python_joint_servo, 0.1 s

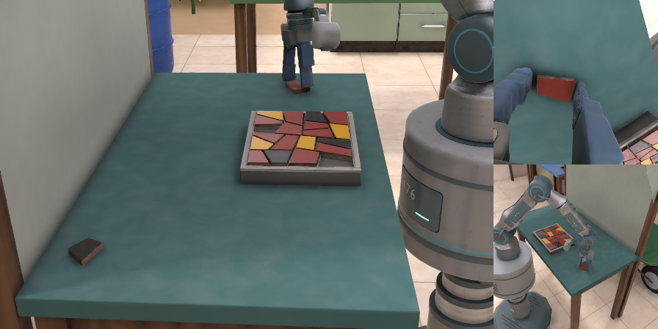R joints 70 35 106 2 50 -81, 209 -455 27, -4 19 -98, -17 97 19, 69. Torso joints 140. Base. Camera 870 1006 604, -29 -85 -45, -94 33 -2
arm.servo_j([1.213, 0.609, 1.846, 0.043, 0.875, -1.418])
arm.gripper.move(0.069)
torso.move(0.140)
base.move(0.000, 0.000, 0.000)

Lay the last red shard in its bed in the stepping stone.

arm.servo_j([1.215, 0.616, 1.848, 0.043, 0.866, -1.419])
